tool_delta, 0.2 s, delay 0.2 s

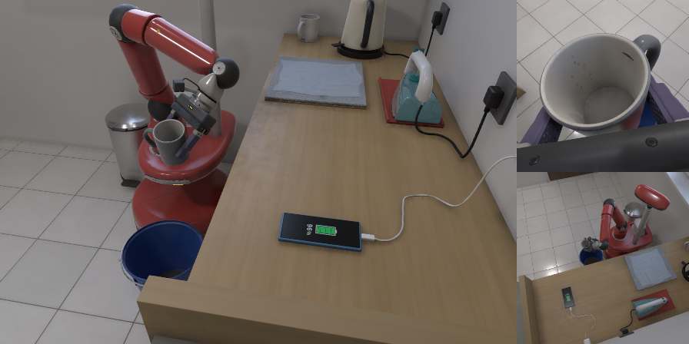R -221 522 790, -61 68 -40, -68 -19 71, 78. Camera 1268, 0 61 79, 100 0 0

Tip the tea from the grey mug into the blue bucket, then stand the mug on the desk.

R533453435530518493490
